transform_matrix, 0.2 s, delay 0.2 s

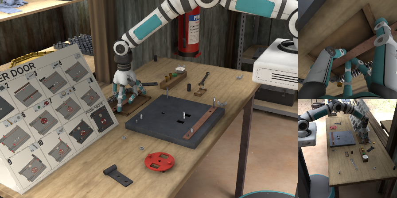R 710 228 20, 0 0 -100, 100 0 0, 21, tips 0 -19 146, 98 -32 141, 8 16 145, -9 16 145, -99 -32 140. Base. Camera -122 1347 704, 48 -76 -44, -85 -52 -3
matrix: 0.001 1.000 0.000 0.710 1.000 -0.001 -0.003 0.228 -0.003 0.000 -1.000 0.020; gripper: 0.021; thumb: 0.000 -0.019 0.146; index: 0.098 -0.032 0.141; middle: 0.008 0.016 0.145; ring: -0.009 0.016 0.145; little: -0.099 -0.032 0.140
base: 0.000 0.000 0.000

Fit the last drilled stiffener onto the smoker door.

matrix: 0.001 1.000 0.000 0.710 1.000 -0.001 -0.002 0.228 -0.002 0.000 -1.000 0.021; gripper: 0.006; thumb: 0.000 0.002 0.133; index: 0.090 -0.029 0.145; middle: 0.005 -0.001 0.136; ring: -0.005 -0.001 0.136; little: -0.092 -0.030 0.144
